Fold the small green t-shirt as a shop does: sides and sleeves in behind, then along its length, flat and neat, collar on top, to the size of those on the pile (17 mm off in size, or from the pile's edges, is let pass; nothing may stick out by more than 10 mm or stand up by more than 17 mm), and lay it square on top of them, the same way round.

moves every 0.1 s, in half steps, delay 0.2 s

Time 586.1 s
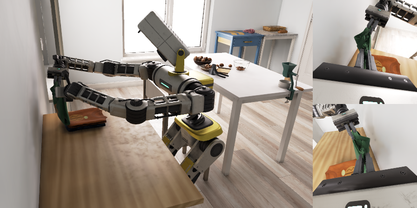C524 R374626577518536408405482474008e436619639 L389626553444536574582518554008e486614483

R531516517496496512500 L530518515492506510500
R531518517496494512500 L531518517492506510500
R529518517496492514500 L528520515492506510500
R528518515496492514500 L528518513490508510500
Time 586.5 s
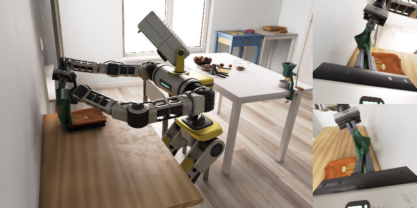C524 R381630580518536408408474472008e441622648 L395630557444535575583527550008e488616479

R528520515498492514500 L528520513490510510500
R529520517498492514500 L528518515492510512500
R529518517496492514500 L526518515492508512500
R529518517496492514500 L526520515490508512500
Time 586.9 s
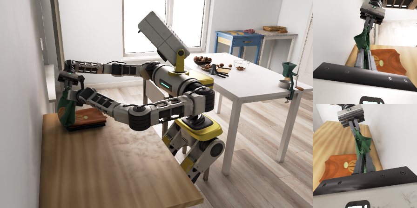C524 R387634584519536409413463467008e446623655 L401634560445536576583537542008e490618476

R529520517496492514500 L528520515490508512500
R528520515496492514500 L528520513490508510500
R528520515496492514500 L526520513490510512500
R526520515496492514500 L524520513490510514500
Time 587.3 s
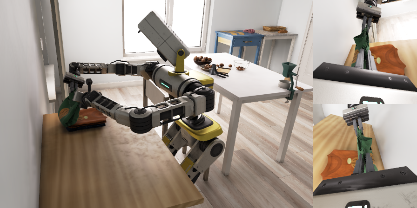C524 R394639587521535409420453463008e451622660 L407638563446536577581547535008e491618473

R524520515496492514500 L524522511489510516500
R522520513498492514500 L524520511487512518500
R522522513498492514500 L522520511487512518500
R522522513496492512500 L522520511487512518500
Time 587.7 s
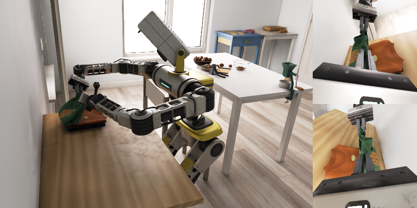C524 R399643590522536409428444460008e455620665 L413643566448536578577559524008e492620472

R522520511496492512500 L522520511489512518500
R518518511496494512500 L520520509489510516500
R518518511496494512500 L520520509489510516500
R518518511498494510500 L518518509488510514500
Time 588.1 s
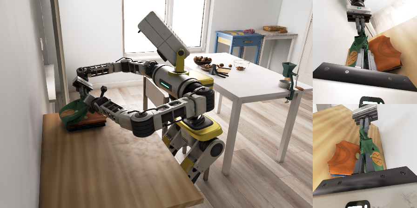C524 R404648593524536410436436458008e459618667 L418647569450536579570571512008e493621472

R516518509498494510500 L516518507490508514500
R514518510498494510500 L514516508490508514500
R512516508498496508500 L514516506490508512500
R510514506498496506500 L514514506492508510500
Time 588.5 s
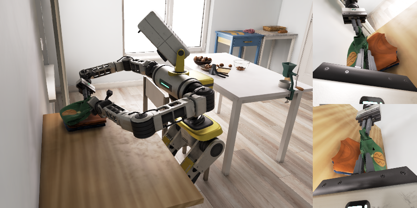C524 R408652595525536410443430456008e460616669 L421651571451537579561579501008e493622471

R510512506498496506500 L512510506494506508500
R506506506 L506506504e498490500
L502502500498500502500e498490500
R500500500 Le500494498
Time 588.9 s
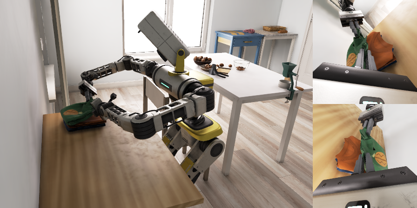C524 R410655596526536410448427456008e461615670 L424654572452537580555583494008e493622471

hold
L500500500
hold
hold
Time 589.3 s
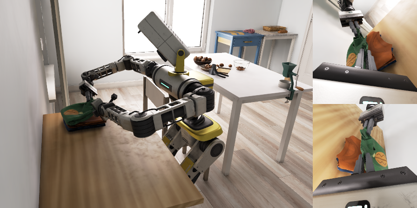C524 R410655596526536410448427456008e461616670 L424654572452537579555583494008e493621471

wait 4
R504504504500498502500 L504504502498502502500
R508506506498498504500 L508506504496504506500
R510510506498498506500 L510510504496504508500
R510512508500498506500 L512512504494504508500
R510512508500498506500 L512514504494504510500
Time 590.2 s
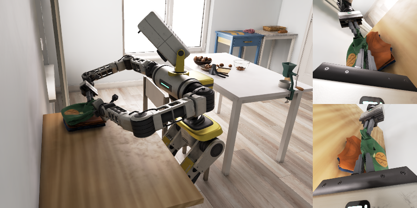C524 R412656597526535410451425456008e462615670 L425656573452537580552585491008e493622471

R510514508498498506500 L510514504494504510500
R510516506498498506500 L510514504494504510500
R510516508498498506500 L510516504492506510500
R508514506498498506500 L508516504494506510500
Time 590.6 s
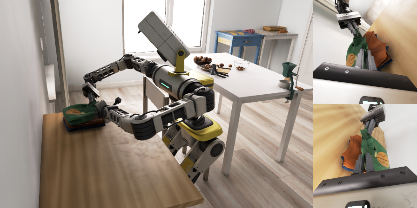C524 R414659599526536410455422456008e463613671 L428659574452537579545588486008e494625471

R504514506498498506500 L506514502494504508500
R504514504 L506514502494502506500
R504512504500498502500 L504512502496502506500
L502506500498502504500
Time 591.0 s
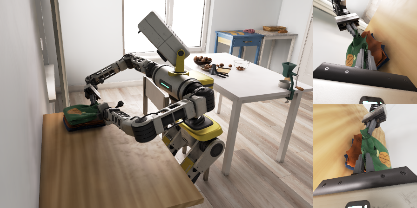C524 R416662600526536410458420457008e463613671 L429662574452538579539590480008e494628471

hold
hold
hold
hold
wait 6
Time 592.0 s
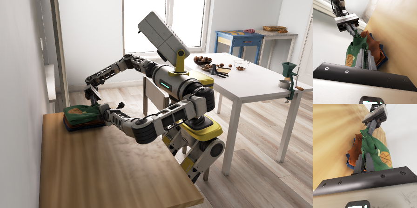C524 R416663600526536410459420456008e463613671 L429663575452537579537591480008e494628472

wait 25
L500498498
hold
L502500496
L504500494
L504500492
L504500492
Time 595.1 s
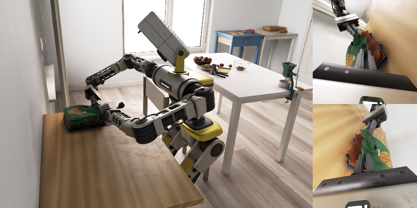C524 R416663600526536410459420456008e463613671 L430663574452537579537591479008e495628471

L506500492
L506500490
L504500490
L504500492
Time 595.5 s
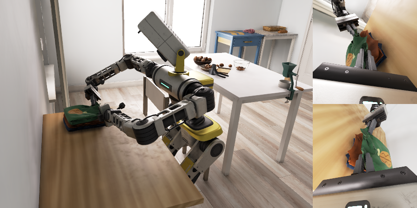C524 R416663600526536410459420456008e463613671 L431663572452537580537591480008e496628469

L504500492
L504500490
hold
hold
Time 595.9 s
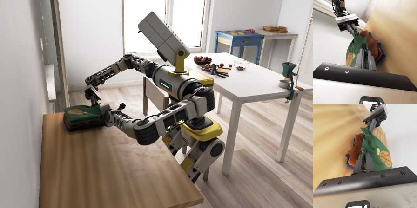C524 R416663600526535410459420456008e463613671 L431663571452537580537591480008e496627468

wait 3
L500500498498500500504
L500500498498500500507
L500498498
L500496500
